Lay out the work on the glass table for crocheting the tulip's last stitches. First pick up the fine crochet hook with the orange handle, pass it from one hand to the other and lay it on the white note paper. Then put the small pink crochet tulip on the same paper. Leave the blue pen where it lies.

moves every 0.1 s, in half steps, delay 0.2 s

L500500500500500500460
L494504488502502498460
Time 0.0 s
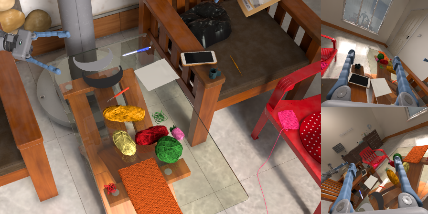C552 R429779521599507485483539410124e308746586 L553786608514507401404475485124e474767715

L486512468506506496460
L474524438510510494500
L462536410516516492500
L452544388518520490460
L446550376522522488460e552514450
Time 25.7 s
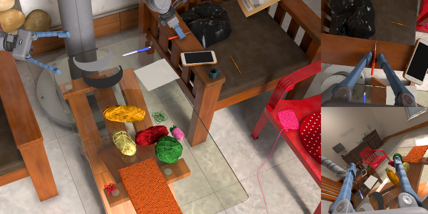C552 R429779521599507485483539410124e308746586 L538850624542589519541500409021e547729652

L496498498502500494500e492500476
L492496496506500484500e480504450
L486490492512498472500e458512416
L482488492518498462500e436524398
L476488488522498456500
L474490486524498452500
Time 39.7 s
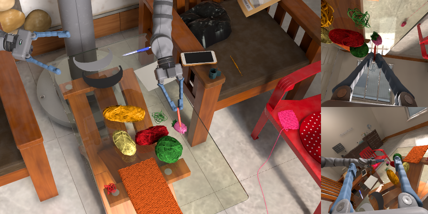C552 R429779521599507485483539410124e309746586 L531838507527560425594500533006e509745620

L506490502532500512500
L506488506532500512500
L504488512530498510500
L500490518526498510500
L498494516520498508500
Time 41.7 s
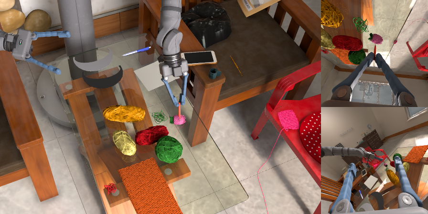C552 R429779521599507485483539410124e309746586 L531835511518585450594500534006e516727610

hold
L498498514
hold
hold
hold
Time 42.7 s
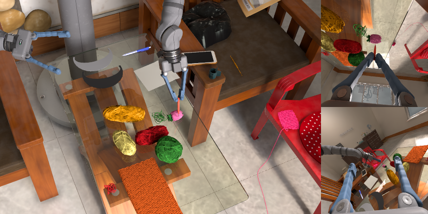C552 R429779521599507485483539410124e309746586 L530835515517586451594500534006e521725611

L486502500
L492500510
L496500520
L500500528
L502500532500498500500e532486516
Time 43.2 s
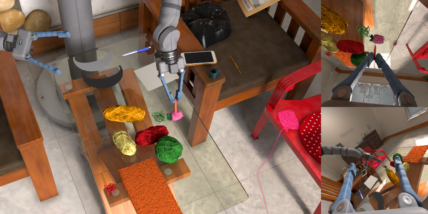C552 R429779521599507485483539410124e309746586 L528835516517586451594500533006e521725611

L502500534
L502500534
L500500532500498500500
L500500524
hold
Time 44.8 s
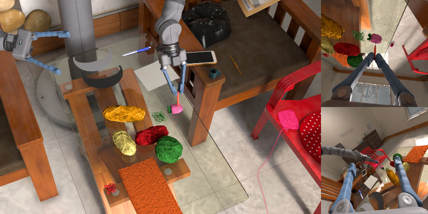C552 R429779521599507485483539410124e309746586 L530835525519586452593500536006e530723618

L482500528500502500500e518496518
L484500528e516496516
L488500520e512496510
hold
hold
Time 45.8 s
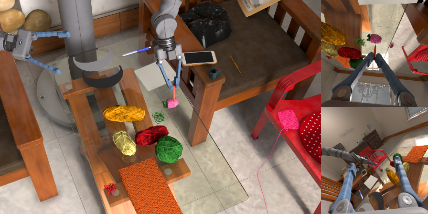C552 R429779521599507485483539410124e309746586 L527835532518586452594500535006e534723622

L494500504
L490500516
L488500524
L486500528
L486500530500502500500
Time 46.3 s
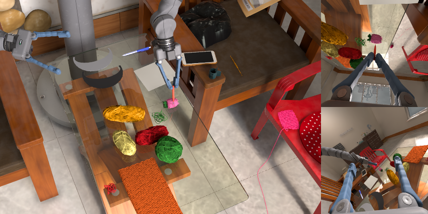C552 R429779521599507485483539410124e309746586 L526835532519586452594500535006e534723623

L486500530
L486500530
hold
L494500512
hold
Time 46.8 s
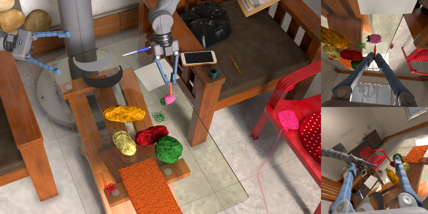C552 R429779521599507485483539410124e309746586 L523835538518586451594500535006e537724627

hold
hold
R514500496496502500460 L502494496
R530500494492504498460 L506486490e502486492
R556498488486508496460 L506470490e510474492
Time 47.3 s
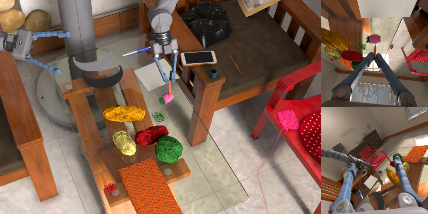C552 R429779521599507485483539410124e309746586 L523835539518586451594500535006e538724627

R576498484480510496500 L502454492e518464496
R592498482476514496500 L494440496500504502500e524456502
R602500486472516496460 L480432502502508504500e528450504
R602504498470518494460 L458422504502518506500e530440504
R596510514466518494460 L434416510504526508500e530430502
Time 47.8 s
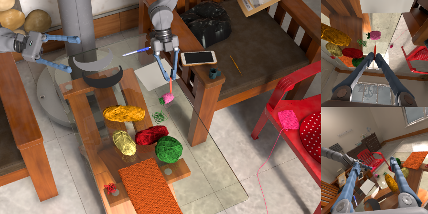C552 R442779518598503478479529407084e320756586 L523827537517586451594500534006e541717627

R582518538466518494460 L416408512504532510500e526422498
R570524558466518494460 L404404516506536512500
R556530576466518494478 L400402516506538512500
R546536588468518494500 L398400516506540512500
R538538594468518494500 L398400516506540512500
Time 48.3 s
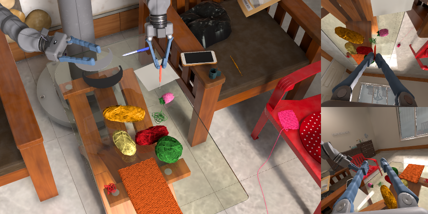C552 R459782523594493468468509406032e339769602 L509810539504587451599505516006e546703627

R536538598468518494500 L398400516506540512500
R536536590470518494500 L400402516508538512500e492406476
R538530580472516494500 L404406516506538512500e488410476
R540518554480512496500 L418420514506532510500
R542508528486506498500 L438438510504524508500
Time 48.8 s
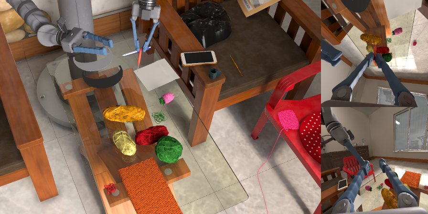C552 R467789541589481460457491410030e358772628 L490791543485588456599512491006e546686623

R544498504 L460462506504516506500
R544494492 L478482504502508504500
R540490486
R534492484
R524494488
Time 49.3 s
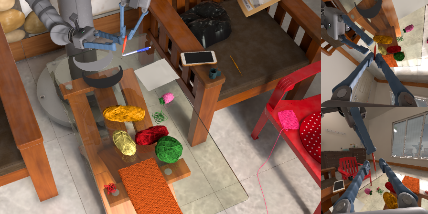C552 R475790545588476458454484413030e367773630 L480781545476589461596517478006e545679621

hold
hold
R502498500500500500470
hold
hold
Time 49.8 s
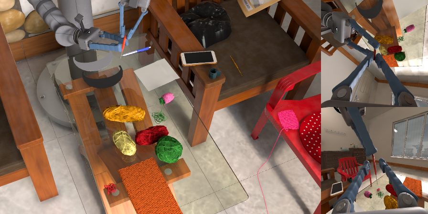C552 R479789543588477458454484413030e369773628 L480781545475589461596517478006e545679621

R500500500
hold
hold
hold
hold
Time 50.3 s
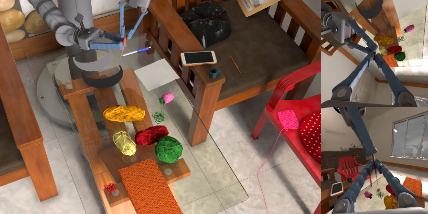C552 R479789543588477458454484413004e369773628 L480781545475589461596517478006e545679621

L500500500500500500522
hold
hold
hold
hold
hold
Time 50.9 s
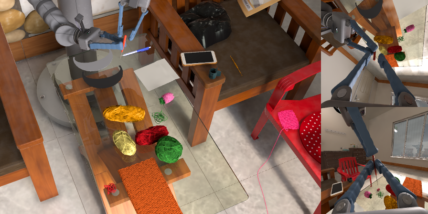C552 R479789543588477458454484413004e369773628 L480781545475589461596517478028e545679621

L504490504
L508472512
R500504502502500504500 L524466520500500498540
R502510506506500510500 L546472528500502498540
R504520512510500520500 L570500530500504496540
R508532518516498532500 L588538524500506494540e534526554
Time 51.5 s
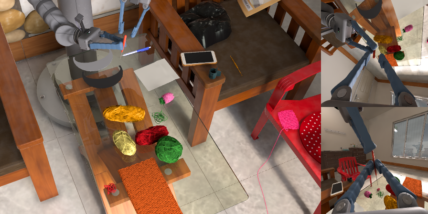C552 R479789544588478458454484413004e368773628 L483777547476589461596516478028e547676625

R510540524518498540500 L598568518500508492540e532556552
R512542526522498544500 L600588512500508492521
R516544528522498544500 L604596512500508492500
R518550528522500544500e402480282 L604598510498506492500e516572536
R520564526522500546500e442472266 L604598510498506492500e514578538
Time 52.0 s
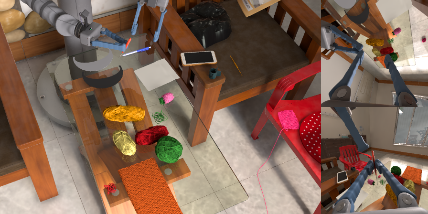C552 R482796548591506458460485410004e354773619 L501788550478590462596512473072e553684634

R524580528524500548500e492468294 L604598510498506492500e508576534
R530594528524498552500e536474336 L604598512500506492500
R538596530524496552500e566480376 L604598512498506492500
R544596532524496552500 L604598512498508490500
R548592534524496552500 L604598512498508490500
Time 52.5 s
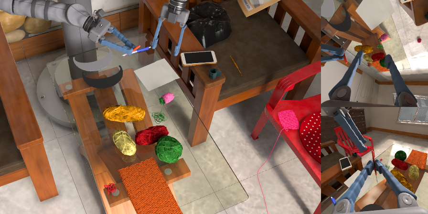C552 R488810553584538462463488408004e351769583 L521807552480590462595508469072e555698640

R552590534524496550500 L602596510498508490500
R552588534524496550500 L600594510500506490500
R552586534526496550500 L590586508498506492500
R552584534526496550500 L574570508
R552584534526496548500 L552550506498502496500
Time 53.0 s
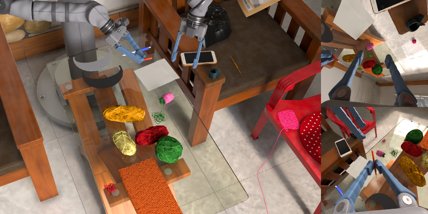C552 R498828559567568472469491405004e372768573 L540826554483591463593502464072e552713642

R550584534524496548500e644478510 L530528504500502496500
R548584534522498546500
R544586532522498542500
R534586526518498534500
R520584516
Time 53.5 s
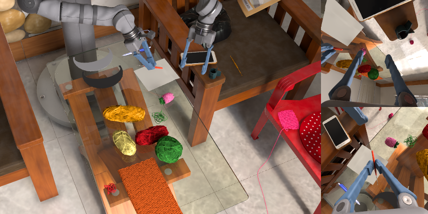C552 R508845565543589486473498404004e399763574 L547832554484591463593500462072e549719643

R508574508
R502558502
R500540502500500500516
R500522500
hold
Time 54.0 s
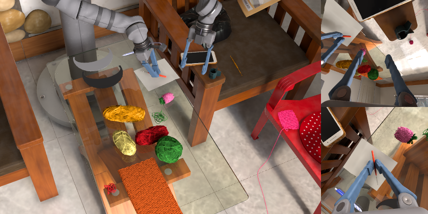C552 R510858567535593491473500404004e414759579 L547832554485591463593500463072e549719643

hold
hold
hold
R498490500
R498470502
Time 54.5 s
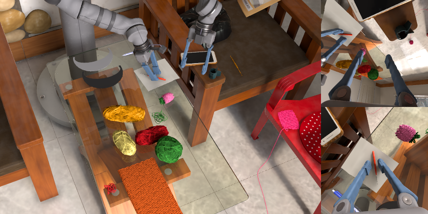C552 R510859567535593491473500404022e414759579 L547832554485591463593500463072e549719643

R492446500 L492504494500498500500
R486426496498500496500 L476514482500494500500
R474412486494502488500 L452528466500490500500
R460404474488502476500 L426542448500486500500e458516434
R446398462482502464500e350530462 L408552436500482500500e442520416
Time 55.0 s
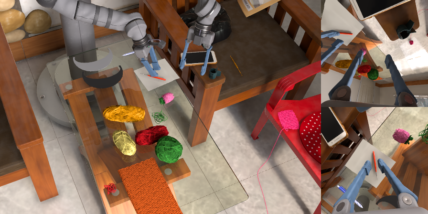C552 R509849567537592489473500404022e406761575 L544834552486591462594500465072e548720640

R436396456478502456500e336526468 L398556428500480500500e428526406
R432394452478502454500e334516476 L406552434500482498500e424528414
R432394452476502452500 L420544444500484498500e430526430
R432394450478502452500 L444532460e448520452
R432396452476502452500 L468518476498494500500e468512472
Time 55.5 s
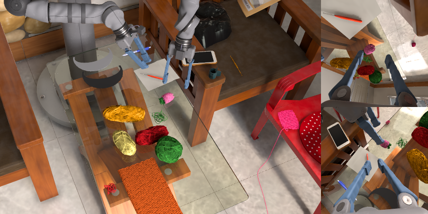C552 R497830559558578477471494405022e377766569 L526844540490592461597500476072e535725625

R438406456478502456500 Le486506488
R448422466482502464500
R464444476488500474500
R480466486492500484500
hold
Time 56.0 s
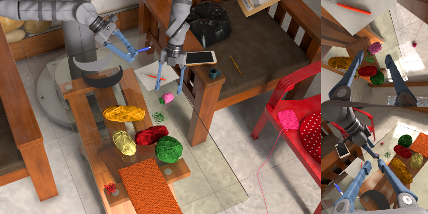C552 R486813551576556467467490406022e354764570 L522846537491591460598500479072e531727621

hold
hold
hold
L500516496
L498534494
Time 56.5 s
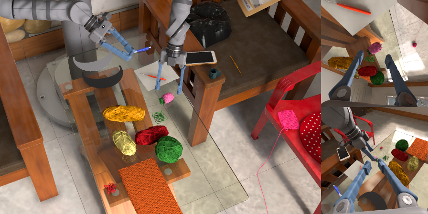C552 R485811550578553466467489406022e351764570 L522846537491591460598500478072e531727622

L496554490
L494562490
L496558492
L498548498
L500532500
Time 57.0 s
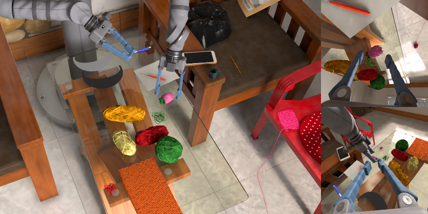C552 R485811550578553466467489406022e351764570 L521855536491591460598501478072e521737621

hold
L500508500
L502504502500500498460
L500502500500500500460
L500500500500500500460
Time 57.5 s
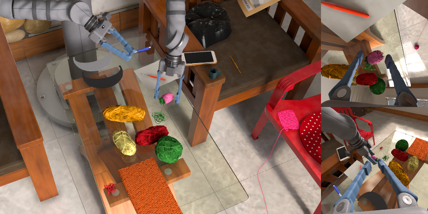C552 R485811550578553466467489406022e351764570 L522859536491591460598500479072e516742621

hold
hold
L500500500500500500465
hold
hold
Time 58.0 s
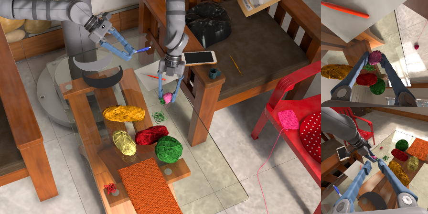C552 R485811550578553466467489406022e351764570 L521859536491591460598500479033e516742621

hold
hold
L500496498
L500480498
L500460500
L496442518
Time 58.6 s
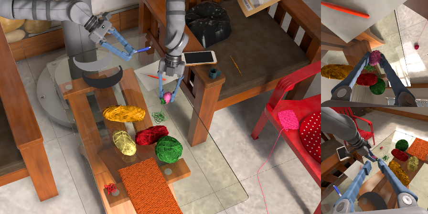C552 R485811550578553466467489406022e351764570 L521859536491591460598500479024e516741621

L490434538e600410518
L486440552e594420528
L482452554e576444538
L486468540
hold
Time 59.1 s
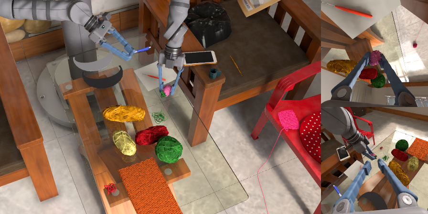C552 R485811550578553466467489406022e351764570 L520848540492591460598499479024e533727624

hold
hold
hold
hold
L494500522502500500500
